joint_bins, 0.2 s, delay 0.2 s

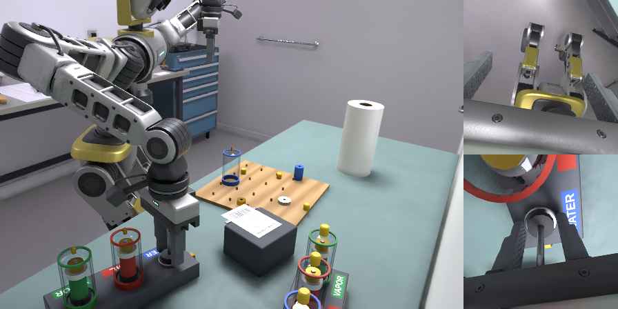R joints 52 113 -76 95 -77 67 -60, 223 -607 55, 0 0 -100, -66 75 0, 38. L joints 125 40 -82 126 -50 97 -89, 255 115 287, 0 0 -100, 0 -100 0, 110. Torso joints 377. Base. Camera 311 -1145 476, 2 92 -39, 100 0 5

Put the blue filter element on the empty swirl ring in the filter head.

129 132 142 132 129 142 124 89 128 128 128 128 128 128 128 255 128 128 128 128
